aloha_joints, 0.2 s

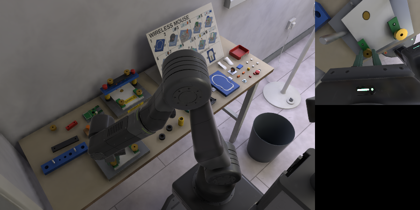R joints -53 26 104 0 49 80, 347 270 59, 0 0 -100, -46 -89 0, 25. Torso joints 365. Base. Camera -125 396 945, 51 -38 -77, -62 -79 -2
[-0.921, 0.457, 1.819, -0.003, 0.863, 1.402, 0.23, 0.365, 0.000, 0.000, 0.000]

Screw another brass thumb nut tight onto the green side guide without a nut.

[-0.922, 0.458, 1.819, -0.003, 0.863, 1.692, 0.36, 0.365, 0.000, 0.000, 0.000]
